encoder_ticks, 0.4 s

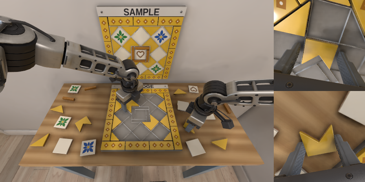R joints 84 58 -117 118 -109 63 14, 346 -243 17, 0 0 -100, -77 63 0, 54. L joints 92 8 -122 82 -83 59 -65, 446 20 28, 0 0 -100, 70 -72 0, 68. Torso joints 413. Base. Head -1 49. Camera 118 -2 503, 66 -1 -75, -2 -100 0
3009,2708,711,3387,806,2769,2210,54,3093,2138,654,2978,1107,2714,1312,68,413,0,0,2048,2033,2604

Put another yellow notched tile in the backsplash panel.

3023,2714,720,3400,819,2786,2218,44,3106,2146,659,2992,1110,2720,1314,68,413,0,0,2048,2034,2604
